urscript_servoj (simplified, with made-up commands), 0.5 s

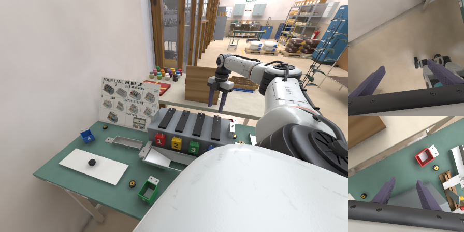R joints 110 87 -116 49 95 -88 68, 301 -747 940, -2 3 -100, -96 29 2, 64. L joints 144 77 -120 125 112 -102 48, 321 335 1090, 0 0 -100, 0 -100 0, 128. Torso joints 389. Base. Head -55 37. Camera 120 -71 1373, 46 -65 -60, -82 -58 0
right: servoj([1.9140, 1.5209, -2.0173, 0.8475, 1.6632, -1.5339, 1.1868])
right: rq_move(128)
left: servoj([2.5046, 1.3409, -2.0884, 2.1827, 1.9629, -1.7803, 0.8340])
left: rq_move(0)
set_torso([0.389])
set_base([0.000, 0.000, 0.0000])
set_head([-0.9573, 0.6473])

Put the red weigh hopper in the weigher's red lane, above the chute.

right: servoj([1.7102, 1.5812, -2.1210, 0.6996, 1.8913, -1.3139, 1.6281])
set_base([0.000, 0.000, -0.0002])
set_head([-0.9558, 0.6477])
